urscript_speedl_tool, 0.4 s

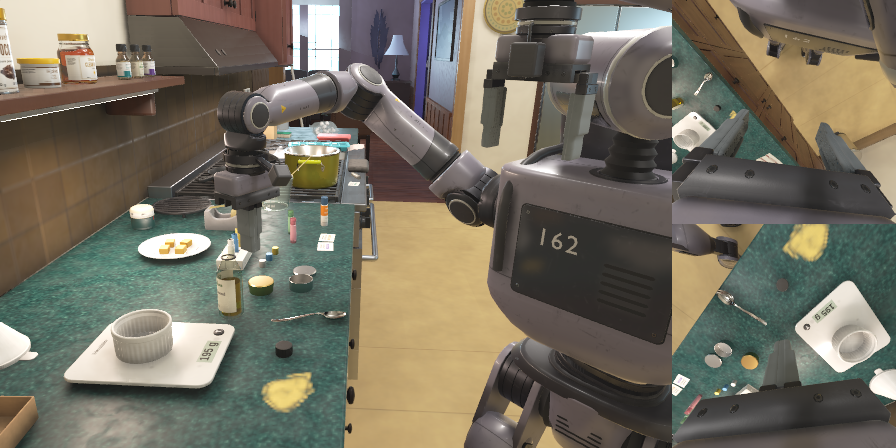R -135 295 754, 0 100 2, -60 2 -80, 0. L 238 100 606, 0 100 0, 67 0 -74, 94. Camera 468, 1 33 95, 100 -2 0

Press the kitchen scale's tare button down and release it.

speedl(in_tool([-0.058, 0.105, 0.153, 0.01, 0.00, 1.43]), a=5) # right
rq_move(255) # right
speedl(in_tool([0.000, 0.000, 0.000, 0.00, 0.00, 0.00]), a=5) # left
rq_move(0) # left
